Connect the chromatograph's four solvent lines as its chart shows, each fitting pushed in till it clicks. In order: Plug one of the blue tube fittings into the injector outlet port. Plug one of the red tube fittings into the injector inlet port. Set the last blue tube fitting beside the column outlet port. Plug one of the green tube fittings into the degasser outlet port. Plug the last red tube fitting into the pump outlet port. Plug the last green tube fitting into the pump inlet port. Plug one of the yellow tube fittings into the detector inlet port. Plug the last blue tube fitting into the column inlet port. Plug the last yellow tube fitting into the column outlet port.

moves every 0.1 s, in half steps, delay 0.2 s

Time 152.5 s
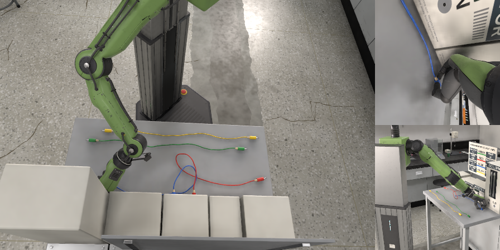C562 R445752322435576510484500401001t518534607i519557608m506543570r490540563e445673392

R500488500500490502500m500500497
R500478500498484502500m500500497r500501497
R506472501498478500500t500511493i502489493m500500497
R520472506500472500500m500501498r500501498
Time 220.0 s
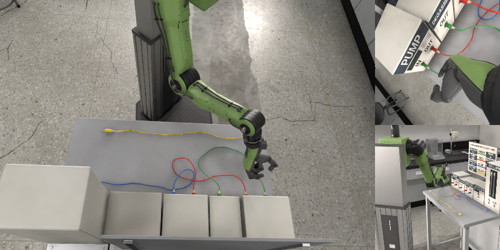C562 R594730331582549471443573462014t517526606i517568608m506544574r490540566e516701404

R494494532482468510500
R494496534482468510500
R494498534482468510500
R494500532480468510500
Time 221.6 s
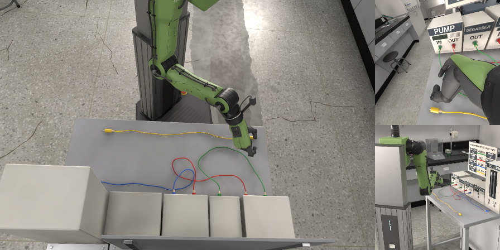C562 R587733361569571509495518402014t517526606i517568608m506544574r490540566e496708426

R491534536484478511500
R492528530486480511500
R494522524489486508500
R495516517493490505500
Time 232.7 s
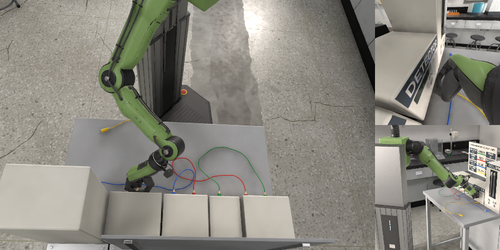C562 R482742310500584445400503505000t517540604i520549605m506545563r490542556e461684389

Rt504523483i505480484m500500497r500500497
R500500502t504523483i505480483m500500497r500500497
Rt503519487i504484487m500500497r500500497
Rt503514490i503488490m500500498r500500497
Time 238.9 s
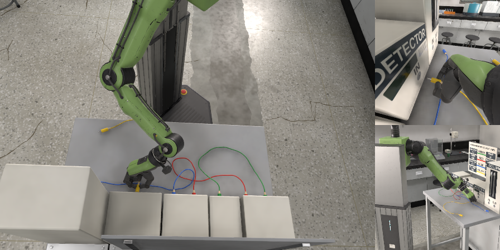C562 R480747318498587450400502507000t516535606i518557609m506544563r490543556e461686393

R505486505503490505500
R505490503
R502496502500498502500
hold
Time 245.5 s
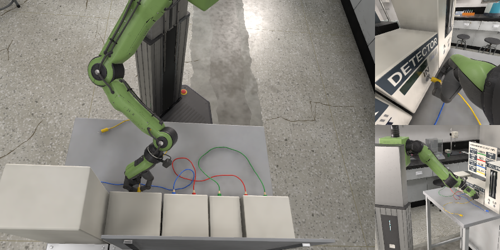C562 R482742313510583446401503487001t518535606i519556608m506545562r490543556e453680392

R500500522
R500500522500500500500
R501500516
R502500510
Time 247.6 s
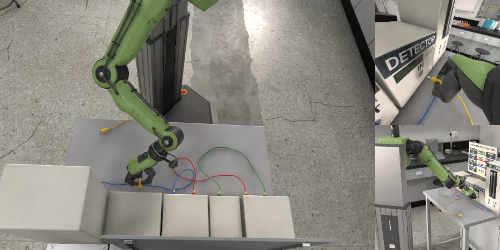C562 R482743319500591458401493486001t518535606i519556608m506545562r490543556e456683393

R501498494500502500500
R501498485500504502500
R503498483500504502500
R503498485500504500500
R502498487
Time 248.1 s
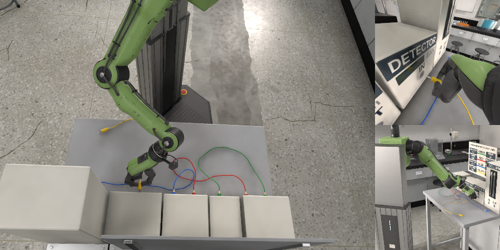C562 R482742318499591458401493488001t518535606i519556608m506545562r490543556e457683392

R500500490500502500500
R496504489
R494508489
R494504491500504500500
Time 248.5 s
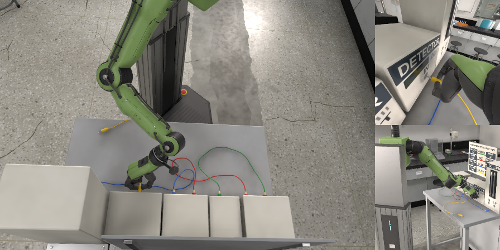C562 R482742315498591458401493490001t518535606i519556608m506545562r490543556e460684390

R500498492t504523486i506477479
R503496493498504500500
hold
R501498494
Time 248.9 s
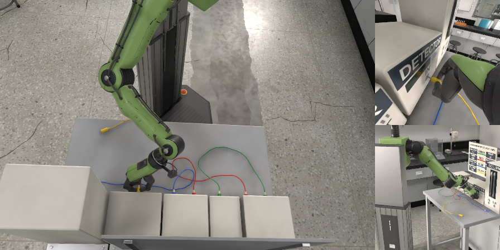C562 R481743314497591459401493492001t518535606i519556608m506545562r490543556e461684390

hold
hold
R502498498500500500500
R500498502
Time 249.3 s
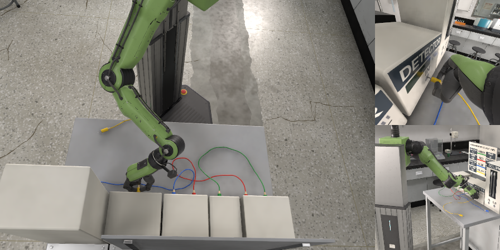C562 R481743314497591458400493493001t518535606i519556608m506545562r490543556e461684389

R500500508
R499500516
R500498522
R501498524500500502500
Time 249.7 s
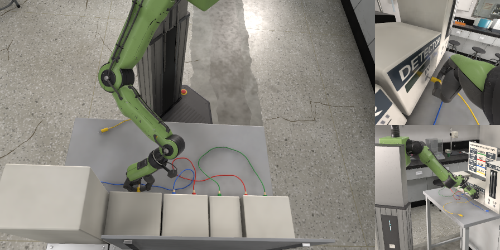C562 R481743314497591458400493493001t518535606i519556608m506545562r490543556e461684390

R501500516
R502502510
hold
R500500502
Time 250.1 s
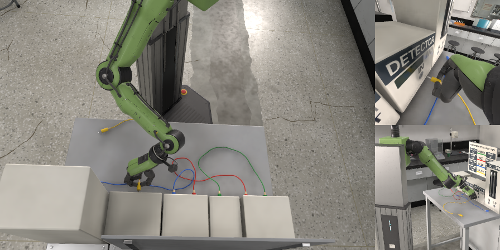C562 R481743318496591458401493493001t518535606i519556608m506545562r490543556e459684392

hold
hold
R501498494505502503500
R503494485512504508500
R505494483514504507500
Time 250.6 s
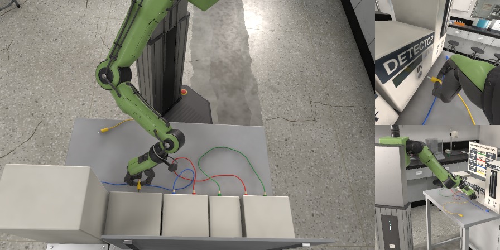C562 R481743319496591458401493493001t518535606i519556608m506545562r490543556e459684392

R506494487513502506500
R504496489511502504500
R500498492509502502500
R498502492
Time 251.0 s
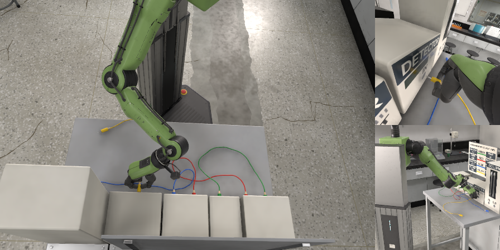C562 R482742316491594467401488494001t518535606i519556608m506545562r490543556e465685388

R496504493
R498502492500502500500
R500500492500506500500
hold
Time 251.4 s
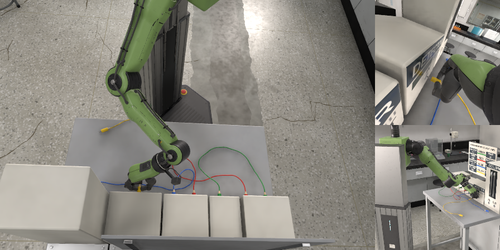C562 R481743314490595470401488495001t518535606i519556608m506545562r490543556e467685387

R500500498498502500500
hold
hold
R501498494500504500500
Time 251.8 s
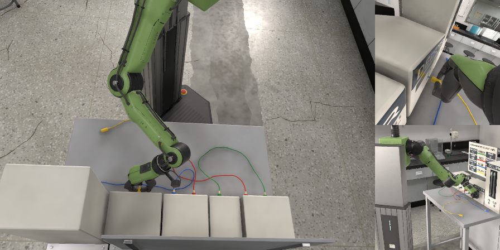C562 R481743314489595470401488497001t518535606i519556608m506545562r490543556e468686386

R502498489500510498500
R503498485498512498500
R501500485498510498500
R500500488
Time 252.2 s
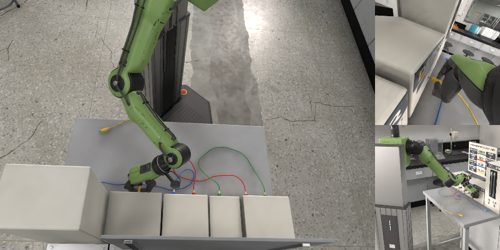C562 R482743313489595470401488500001t518535606i519556608m506545562r490543556e470686385

hold
hold
hold
R501500496t503512494i503486491
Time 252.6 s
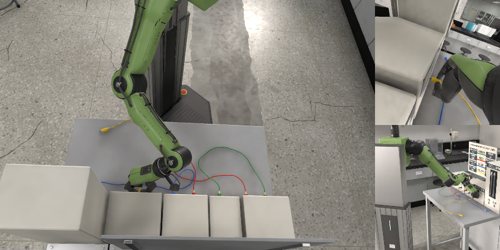C562 R482743312488595470401489505001t517535606i519556608m506545562r490543556e471686384

R500498500t501500500i500499500
Rt500498500i500501500
R500500500t500497501i500503500
R498502502498500500500t500497500
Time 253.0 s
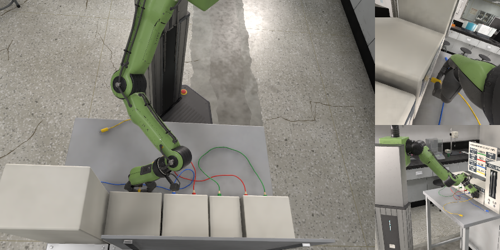C562 R482742312488595470401489505002t517534606i518556608m506545562r490543556e471686385

R499502506494498499500i500502500
R498504509487496496500t500500499i499503500m500499502r500499502
R496504513482494493500t500501500m500498506r500499505
R497504517480492494500m500498507r500497506
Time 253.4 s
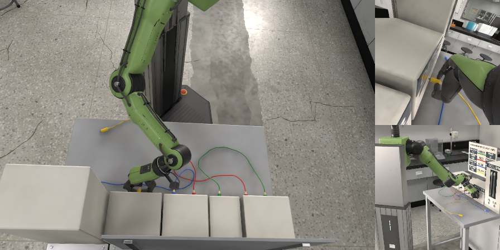C562 R481743313489594467401490504006t517531606i518559608m506545563r490543556e470686385

R500502518484492491500m500500506r500499505
R503502514489496494500m500500504r500499503
R502502508493498495500r500500503
Rm500500502
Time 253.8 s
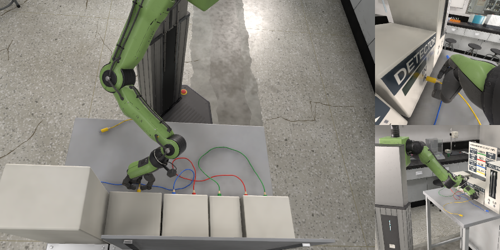C562 R481743315496589455400496500006t517532607i518562608m506543570r490541563e462685390

Rm500500502r500500502
Rm500500502
Rm500500502
Rt501504500i501495500
Rt501505500i501494500
hold
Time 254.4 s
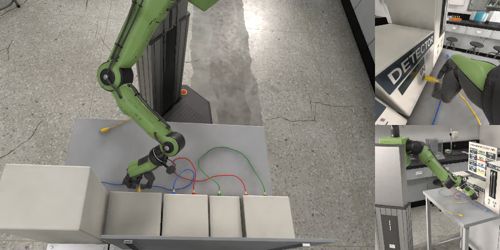C562 R481743316498588453400497500005t517532607i518562608m506543573r490540566e460684391

Rt500502500i501494499
Ri501494499
Rt500501500i500497500
Rt500501498i500497498
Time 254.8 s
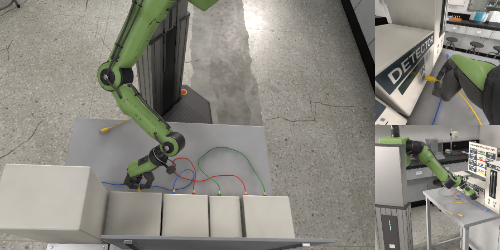C562 R481743316498588453400497500000t518537607i519556608m506543574r490540566e460685391

Rt501505497i501493496m500500497r500500498
Rt501508495i502491494r500500497
Ri502492495m500500497
Rm500500497r500500497
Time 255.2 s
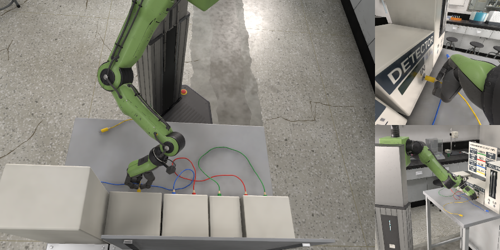C562 R481743316498588453400497500000t518536606i519553608m506543573r490540565e460685391

Rm500500497r500500497
Rm500500497
R505498493m500500497r500501497
R506498489
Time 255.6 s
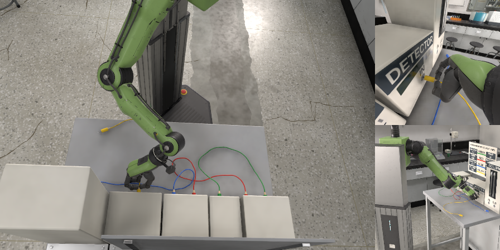C562 R481744316497588453400497500000t519537605i522553608m506543569r490540561e460685391

R506498487t500507497m500500497r500501497
R507498484
R509498482500498498500
R508498480m500501498r500501499
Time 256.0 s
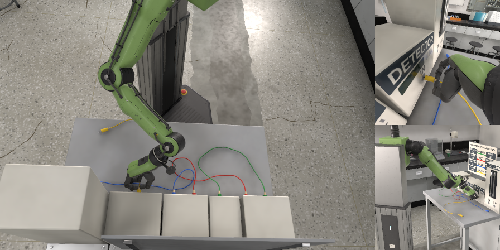C562 R481744316497589454400497500000t519537605i522553608m506543566r490542558e461685391

R508498478
R508498478
R507498482
R509496482
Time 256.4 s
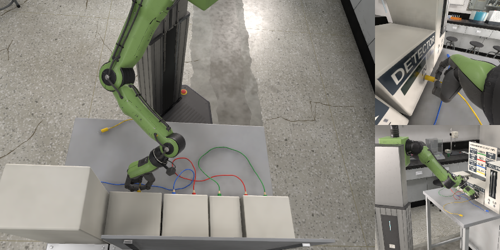C562 R482744315498589454400498500000t519537605i522553608m506544563r490542556e462685390

hold
hold
R504498491t500505498i498493496m500501501
R500498500500500502500t499499501i497500498m500500505r500499504
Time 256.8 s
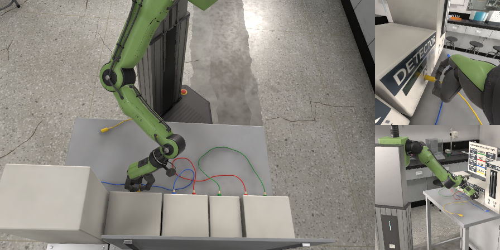C562 R481744314498589454400498500000t519537605i522553608m506544563r490543556e462685390

R499490506501502504500t499492502i496511500m500498508r500497507
R501478514501500506500t499491500i498514500m500500507r500499506
R500466520500494508500t499490501i498513501m500500503r500499506
R497460525500488508500t500495500i499506500m500500502
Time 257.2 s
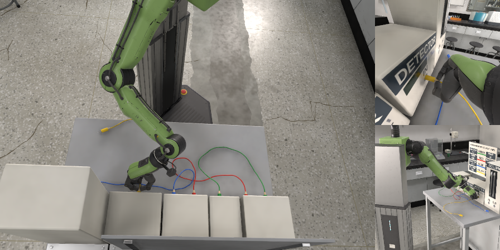C562 R482743315497589454400497501000t518535606i519556607m506544568r490541560e461685390

R494458530498480511500m500500503
R490458534498474513500
R490460541499470515500
R489464545501468514500
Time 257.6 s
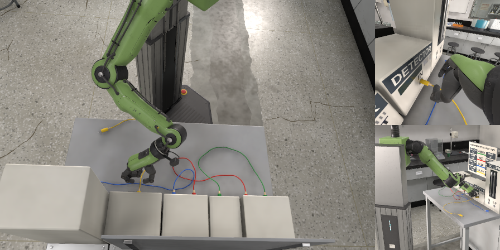C562 R481735320495588453401490492014t517526606i517568608m506543572r490540566e454680391

R489466547501468514500
R489466549503468516500
R492466551503468516500
R496464554505468515500
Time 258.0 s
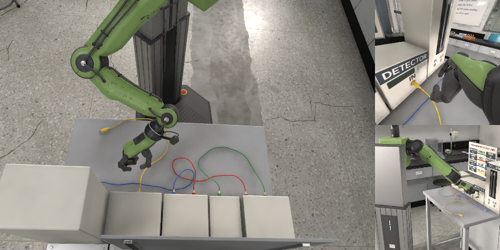C562 R478727329497587452407481470015t518526606i517568608m506544574r490540566e442668391

R501458559505470517500
R506454562505474517500
R508452560503480516500
R509456553502486512500
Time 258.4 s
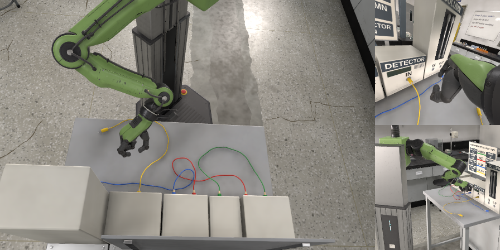C562 R477719340498589454419472449015t518526606i517568608m506544574r490540566e435650385

R508462541502492510500
R506470529501496506500
R503484516501498504500
R501494506
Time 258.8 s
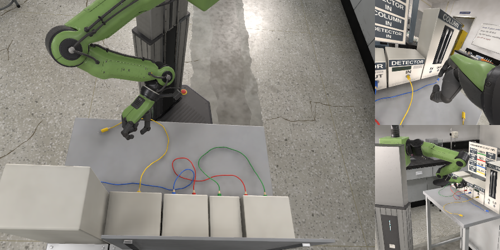C562 R479710351496589455428466439015t518526606i517568608m506544574r490540566e438639378

hold
R500500500
hold
B500500495
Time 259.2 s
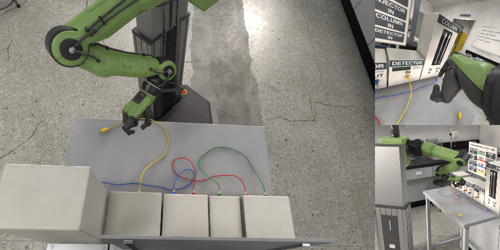C562 R479708353495589455429465438015t518526606i517568608m506544574r490540566e438638377

B500500486
B500500474
B500500463
R499500502 B500500454
R499500502 B500500446
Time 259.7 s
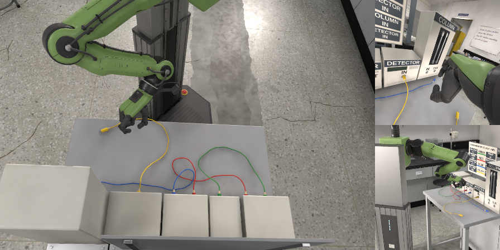C562 R475708355493589455427465441015t518526606i517568608m506544574r490540566e435638380

B500500438
R498500501 B500500431
B500500425
B500500421
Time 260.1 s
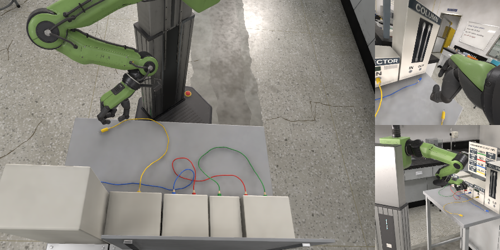C562 R456708362486589457419465453015t518526606i517568608m506544574r490540566e421638393

B500500418
B500500417
B500500416
R501498502500502500500 B500500417
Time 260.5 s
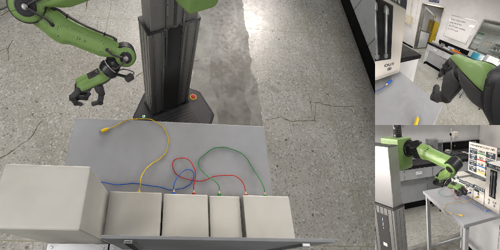C562 R428708380476589462410465475015t518526606i517568608m506544574r490540566e400638422

B500500420
B500500424
B500500430
R501500498 B500500437
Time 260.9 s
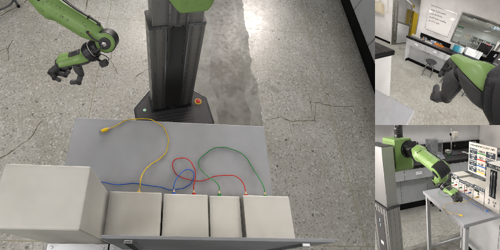C562 R410708400468589468406465495015t518526606i517568608m506544574r490540566e392639444

B500500445
B500500453
B500500462
R501500498 B500500472
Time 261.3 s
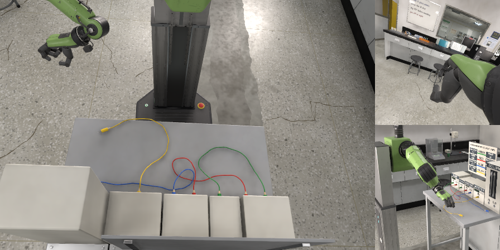C562 R397708421463589474407465513015t518526606i517568608m506544574r490540566e388639467

B500500483
R502498496500498500500
hold
R501500498
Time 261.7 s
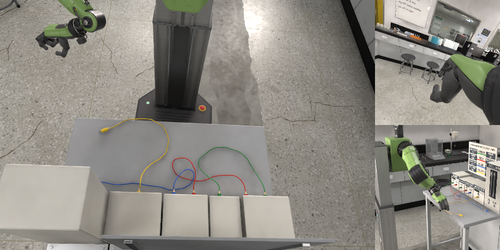C562 R392708431461589478409465521015t518526606i517568608m506544574r490540566e388639479

hold
hold
R499500497
R494506484503494499500
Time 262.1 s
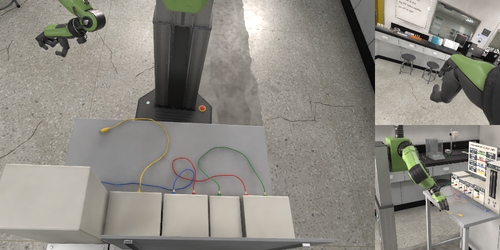C562 R393708431461589477408465520015t518526606i517568608m506544574r490540566e387638478

R489514468508488497500
R484518450512480497500
R485518438513476495500
R488516432516472494500
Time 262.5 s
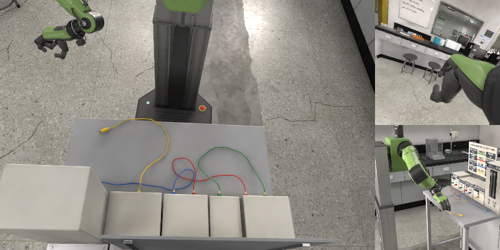C562 R391709428463590478407465515015t518526606i517568608m506544574r490540566e388639478

R492514429518468495500
R494510429517466497500
R498508430515464496500
R501508432514464498500
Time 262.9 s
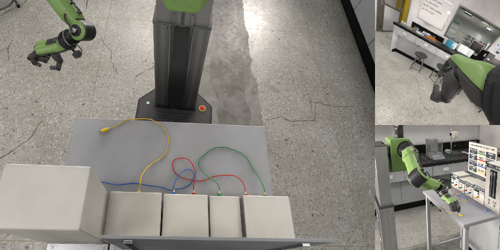C562 R389713414469594483406468493015t518526606i517568608m506544574r490540566e389645479

R502508435513464500500
R506508436513464500500
R508508437513464502500
R510510438513464502500
